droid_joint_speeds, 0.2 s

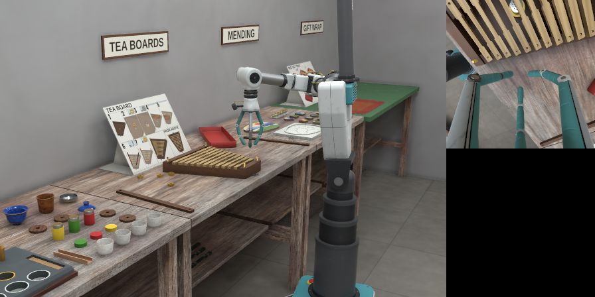R joints 72 69 -61 115 -94 100 -66, 436 -290 89, -1 0 -100, 32 -95 0, 40, tips 0 -26 200, 23 13 200, -23 13 200. Torso joints 285. Base. Camera -212 1920 687, 32 -91 -26, -94 -33 1

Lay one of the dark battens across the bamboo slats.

[-0.13, 0.41, 0.08, -0.17, 0.07, -0.16, 0.64, 0.77, 0.000, 0.000, 0.000, 0.000, 0.000, 0.000, 0.000, 0.000, 0.000, 0.000, 0.000, 0.000, 0.00]
